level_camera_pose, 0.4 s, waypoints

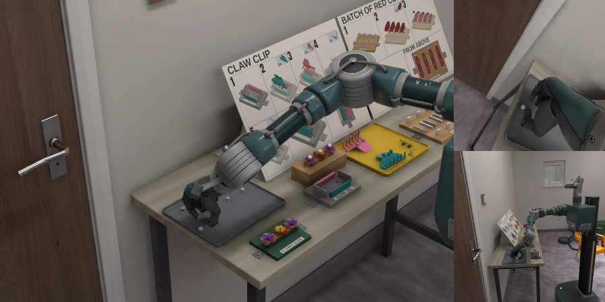R -77 1028 1341, -1 100 0, -69 -1 73, 8, tips 17 31 107, 18 64 108, 6 43 74, -10 40 66, -22 39 60. Camera 1056, -1 53 85, 100 2 0
R481757585499600500431499573008t500500500i500500500m500500500r500500500l500500500

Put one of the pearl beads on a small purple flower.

R480764586498600500432499573008
